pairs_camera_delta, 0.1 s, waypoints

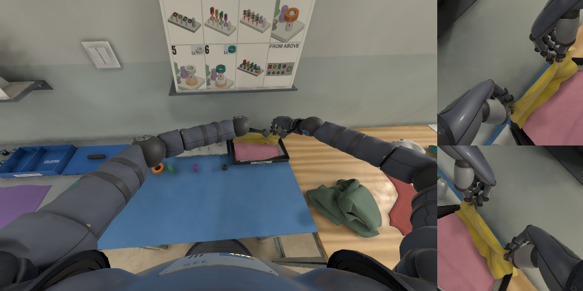R 284 -66 750, -3 44 90, -37 -84 40, 0, tips 15 42 125, 22 55 127, 4 57 124, -12 48 122, -28 50 109. L 119 -68 749, 0 44 90, -28 86 -42, 0, tips 15 -49 121, 23 -58 126, 4 -58 124, -12 -52 122, -28 -55 109. Base. Head 0 52. Camera 657, 0 -62 -79

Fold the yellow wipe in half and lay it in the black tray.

R: position x=+2 y=+18 z=-5 grip=+1 thumb thumb_x=+4 thumb_y=+33 thumb_z=-17 index index_x=-2 index_y=-24 index_z=-10 middle middle_x=+0 middle_y=-6 middle_z=-3 ring ring_x=+0 ring_y=-1 ring_z=+0 little little_x=+0 little_y=+0 little_z=+0 | L: position x=+1 y=+21 z=-7 rotation rx=-0.4 ry=+0.0 rz=+0.0 thumb thumb_x=+3 thumb_y=-19 thumb_z=-10 index index_x=-3 index_y=+18 index_z=-7 middle middle_x=+0 middle_y=+5 middle_z=-3 ring ring_x=+0 ring_y=+0 ring_z=+0 little little_x=+0 little_y=+0 little_z=+0 | base forward=+0 left=+0 turn_left=-0.1 | head pan=+0.8 tilt=+0.0
